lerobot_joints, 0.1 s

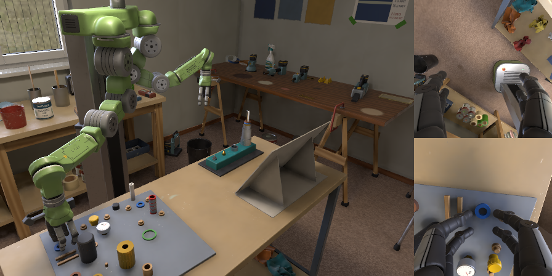R joints 93 -8 75 25 143 113 -95, 59 -650 31, 0 0 -100, -82 57 0, 36, tips 18 -26 147, 18 26 146, -18 26 147, -18 -26 147. L joints 38 -41 95 64 105 165 157, 345 400 168, 0 0 -100, 0 -100 0, 126, tips 18 74 147, 18 -74 147, -18 -74 147, -18 74 147. Torso joints 737. Base. Camera 597 -1294 751, -12 89 -44, 99 15 2
{"right_j1.pos": 92.8, "right_j2.pos": -7.9, "right_j3.pos": 75.4, "right_j4.pos": 25.1, "right_j5.pos": 142.9, "right_j6.pos": 113.2, "right_j7.pos": -95.1, "right_grip.pos": 29, "right_thumb_x.pos": 18.5, "right_thumb_y.pos": -26.2, "right_thumb_z.pos": 146.5, "right_index_x.pos": 18.4, "right_index_y.pos": 26.1, "right_index_z.pos": 146.4, "right_middle_x.pos": -18.4, "right_middle_y.pos": 25.9, "right_middle_z.pos": 147.0, "right_ring_x.pos": -18.4, "right_ring_y.pos": -25.9, "right_ring_z.pos": 146.5, "left_j1.pos": 37.5, "left_j2.pos": -40.6, "left_j3.pos": 94.8, "left_j4.pos": 64.1, "left_j5.pos": 104.7, "left_j6.pos": 165.0, "left_j7.pos": 157.2, "left_grip.pos": 100, "left_thumb_x.pos": 18.4, "left_thumb_y.pos": 74.0, "left_thumb_z.pos": 146.6, "left_index_x.pos": 18.4, "left_index_y.pos": -74.1, "left_index_z.pos": 146.5, "left_middle_x.pos": -18.4, "left_middle_y.pos": -74.1, "left_middle_z.pos": 146.5, "left_ring_x.pos": -18.4, "left_ring_y.pos": 74.1, "left_ring_z.pos": 146.5, "t1.pos": 737.1, "forward.pos": 0.0, "left.pos": 0.0, "turn_left.pos": 0.0}

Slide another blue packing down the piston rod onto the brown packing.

{"right_j1.pos": 92.8, "right_j2.pos": -8.0, "right_j3.pos": 74.6, "right_j4.pos": 25.5, "right_j5.pos": 143.4, "right_j6.pos": 112.2, "right_j7.pos": -94.6, "right_grip.pos": 29, "right_thumb_x.pos": 18.5, "right_thumb_y.pos": -26.3, "right_thumb_z.pos": 146.5, "right_index_x.pos": 18.4, "right_index_y.pos": 26.2, "right_index_z.pos": 146.3, "right_middle_x.pos": -18.4, "right_middle_y.pos": 26.0, "right_middle_z.pos": 146.9, "right_ring_x.pos": -18.4, "right_ring_y.pos": -25.7, "right_ring_z.pos": 146.4, "left_j1.pos": 37.5, "left_j2.pos": -40.6, "left_j3.pos": 94.8, "left_j4.pos": 64.1, "left_j5.pos": 104.7, "left_j6.pos": 165.0, "left_j7.pos": 157.2, "left_grip.pos": 100, "left_thumb_x.pos": 18.4, "left_thumb_y.pos": 74.0, "left_thumb_z.pos": 146.6, "left_index_x.pos": 18.4, "left_index_y.pos": -74.1, "left_index_z.pos": 146.5, "left_middle_x.pos": -18.4, "left_middle_y.pos": -74.1, "left_middle_z.pos": 146.5, "left_ring_x.pos": -18.4, "left_ring_y.pos": 74.1, "left_ring_z.pos": 146.5, "t1.pos": 737.1, "forward.pos": -0.1, "left.pos": -0.2, "turn_left.pos": 0.0}
